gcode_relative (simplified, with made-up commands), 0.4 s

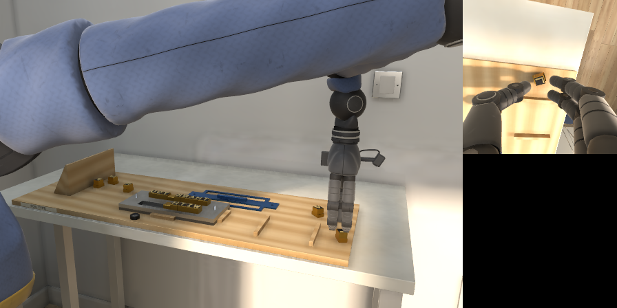R 653 -569 69, -6 -3 -100, -99 -16 6, 32, tips 0 -28 176, 15 27 178, -15 26 178. Base. Camera -232 -723 447, 87 42 -26, 44 -90 1

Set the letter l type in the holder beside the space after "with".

G91 G1 X-0.3 Y1.0 Z-7.4 A0.0 B0.2 C-0.4 S28.2
M100 (thumb) 0.0 2.6 -0.3
M100 (index) 0.0 -2.8 0.1
M100 (middle) 0.0 -1.6 0.0
